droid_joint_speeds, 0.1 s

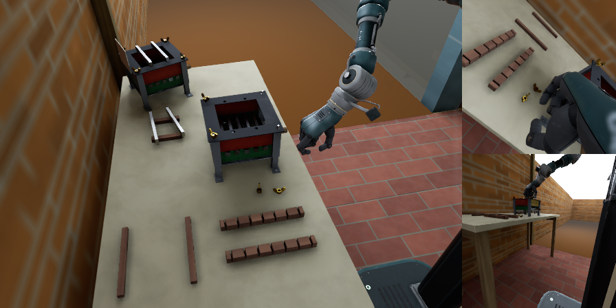R joints 69 76 -114 125 11 -43 83, 407 -240 949, 2 1 -100, 99 13 2, 14, tips 17 26 107, 17 68 108, 6 43 74, -10 40 66, -22 39 60. Torso joints 864. Base. Camera 741 396 1594, -11 -72 -68, -98 19 -4

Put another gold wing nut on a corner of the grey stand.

[-0.27, -0.34, 0.18, -0.21, -0.06, -0.51, 0.66, 0.85, 0.000, 0.000, 0.000, 0.000, 0.000, 0.000, 0.000, 0.000, 0.000, 0.000, 0.000, 0.000, 0.000, 0.000, 0.000, 0.000, 0.000, 0.000, 0.00]
